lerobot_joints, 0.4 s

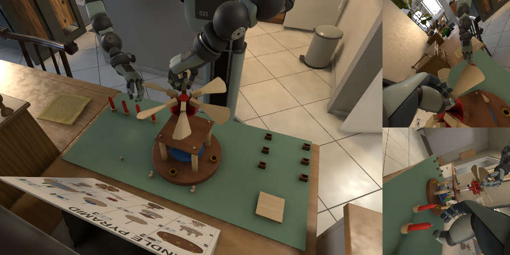R joints 110 69 47 123 10 2 -124, 471 -177 114, 45 11 -89, 26 93 25, 27, tips 13 20 105, 20 59 105, 5 59 105, -9 34 56. L joints 141 -5 -5 83 -54 -31 -30, 536 47 275, -4 -4 -100, -34 94 -2, 7, tips 12 -30 105, 20 -50 105, 5 -49 105, -9 -36 47. Torso joints 729. Base. Camera 968 244 646, -61 -25 -75, -36 93 -2
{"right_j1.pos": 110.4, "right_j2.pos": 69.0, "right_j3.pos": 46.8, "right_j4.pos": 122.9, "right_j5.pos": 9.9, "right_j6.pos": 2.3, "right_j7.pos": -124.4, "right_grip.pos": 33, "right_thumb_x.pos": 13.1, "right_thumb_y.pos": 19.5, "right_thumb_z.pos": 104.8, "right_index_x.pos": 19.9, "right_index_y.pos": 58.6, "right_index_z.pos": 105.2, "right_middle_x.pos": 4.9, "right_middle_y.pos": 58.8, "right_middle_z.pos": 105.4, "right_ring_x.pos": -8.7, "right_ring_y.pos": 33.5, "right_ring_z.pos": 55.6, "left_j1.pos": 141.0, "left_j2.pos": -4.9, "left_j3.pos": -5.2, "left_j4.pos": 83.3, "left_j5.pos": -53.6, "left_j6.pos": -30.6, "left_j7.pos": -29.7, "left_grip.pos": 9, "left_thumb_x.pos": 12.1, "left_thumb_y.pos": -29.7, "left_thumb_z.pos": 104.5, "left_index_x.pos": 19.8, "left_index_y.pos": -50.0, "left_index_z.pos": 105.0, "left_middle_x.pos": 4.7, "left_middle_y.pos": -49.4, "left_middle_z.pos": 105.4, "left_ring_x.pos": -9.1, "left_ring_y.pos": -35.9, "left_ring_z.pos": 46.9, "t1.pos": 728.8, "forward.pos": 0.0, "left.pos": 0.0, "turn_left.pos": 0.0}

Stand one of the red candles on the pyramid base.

{"right_j1.pos": 110.4, "right_j2.pos": 68.9, "right_j3.pos": 46.9, "right_j4.pos": 122.8, "right_j5.pos": 9.9, "right_j6.pos": 2.3, "right_j7.pos": -124.4, "right_grip.pos": 33, "right_thumb_x.pos": 13.0, "right_thumb_y.pos": 19.0, "right_thumb_z.pos": 104.8, "right_index_x.pos": 19.9, "right_index_y.pos": 58.9, "right_index_z.pos": 105.2, "right_middle_x.pos": 4.9, "right_middle_y.pos": 58.7, "right_middle_z.pos": 105.4, "right_ring_x.pos": -8.7, "right_ring_y.pos": 33.5, "right_ring_z.pos": 55.7, "left_j1.pos": 140.5, "left_j2.pos": -5.0, "left_j3.pos": -5.4, "left_j4.pos": 83.6, "left_j5.pos": -53.4, "left_j6.pos": -30.0, "left_j7.pos": -30.2, "left_grip.pos": 0, "left_thumb_x.pos": 13.1, "left_thumb_y.pos": -42.0, "left_thumb_z.pos": 100.5, "left_index_x.pos": 18.9, "left_index_y.pos": -44.7, "left_index_z.pos": 103.2, "left_middle_x.pos": 4.5, "left_middle_y.pos": -42.5, "left_middle_z.pos": 102.4, "left_ring_x.pos": -9.1, "left_ring_y.pos": -35.9, "left_ring_z.pos": 46.9, "t1.pos": 728.8, "forward.pos": 0.0, "left.pos": -0.1, "turn_left.pos": 0.0}
